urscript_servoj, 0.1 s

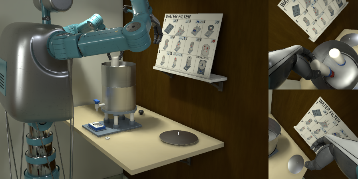R joints 107 53 -63 109 -99 96 -137, 491 -240 497, -1 0 -100, 99 17 -1, 47, tips 15 16 125, 24 77 125, 6 78 125. L joints 100 29 -75 120 63 -97 77, 458 63 387, 0 0 -100, -99 15 0, 36, tips 15 -21 124, 24 -72 126, 7 -72 126. Torso joints 315. Base. Camera -395 -1467 618, 53 82 -23, 84 -54 1
servoj([1.8686, 0.9317, -1.0977, 1.8973, -1.7282, 1.6676, -2.3897]) # right
rq_move(131) # right
set_thumb([0.015, 0.016, 0.125]) # right
set_index([0.024, 0.077, 0.125]) # right
set_middle([0.006, 0.078, 0.125]) # right
servoj([1.7372, 0.5114, -1.3066, 2.0959, 1.1038, -1.6878, 1.3451]) # left
rq_move(159) # left
set_thumb([0.015, -0.021, 0.124]) # left
set_index([0.024, -0.072, 0.126]) # left
set_middle([0.007, -0.072, 0.126]) # left
set_torso([0.315])
set_base([0.000, 0.000, 0.0000])

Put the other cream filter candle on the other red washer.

servoj([1.6909, 0.5199, -1.3383, 2.1177, 1.0451, -1.6639, 1.3629]) # left
rq_move(199) # left
set_thumb([0.016, -0.036, 0.121]) # left
set_index([0.023, -0.064, 0.124]) # left
set_middle([0.006, -0.064, 0.123]) # left
set_base([0.000, 0.000, 0.0001])
